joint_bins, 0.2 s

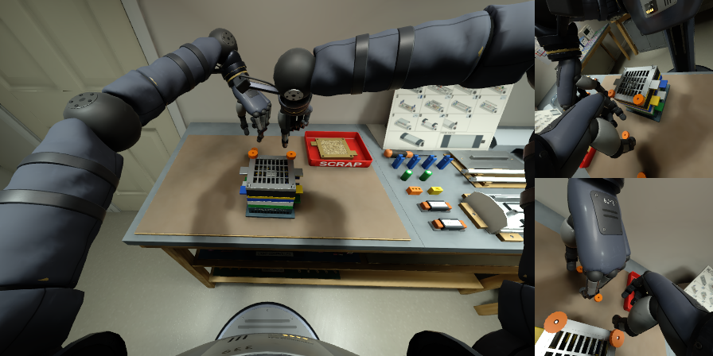R joints 124 22 -112 103 81 -76 93, 553 -55 167, 0 0 -100, 98 -22 0, 22, tips 15 21 124, 15 73 125, 6 43 74, -10 40 66, -22 39 60. L joints 99 11 -87 45 131 -102 -90, 575 42 161, 0 0 -100, 67 74 0, 21, tips 15 -21 124, 15 -72 125, 6 -43 74, -10 -40 66, -21 -39 59. Torso joints 616. Base. Head 0 48. Camera 129 0 466, 67 0 -74, 0 -100 0

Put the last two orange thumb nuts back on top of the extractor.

120 134 129 125 120 146 100 59 128 128 128 128 128 128 128 128 128 128 128 128 128 128 128 126 128 128 120 125 138 138 56 128 128 128 128 128 128 128 128 128 128 128 128 128 128 128 128 128 128 128 128 128
